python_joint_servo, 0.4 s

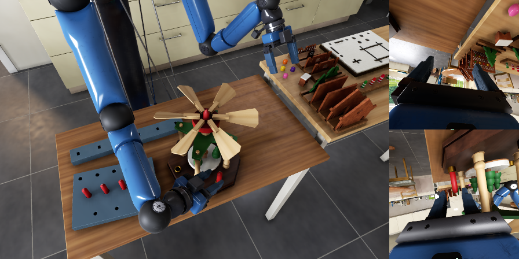R joints 23 36 59 65 -109 -93, 617 -234 828, 7 90 -44, -100 8 0, 38. L joints 10 16 130 17 -109 -15, 554 237 931, 60 -18 -78, 28 96 0, 94. Torso joints 537. Base. Camera 806 -520 1512, -41 45 -79, 75 66 -1
right.servo_j([0.396, 0.636, 1.034, 1.126, -1.901, -1.617])
right.gripper.move(0.038)
left.servo_j([0.178, 0.279, 2.267, 0.302, -1.903, -0.263])
left.gripper.move(0.094)
torso.move(0.537)
base.move(0.000, 0.000, 0.000)

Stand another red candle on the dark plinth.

right.servo_j([0.444, 0.499, 1.404, 1.101, -1.805, -1.308])
left.servo_j([0.178, 0.279, 2.264, 0.301, -1.902, -0.263])
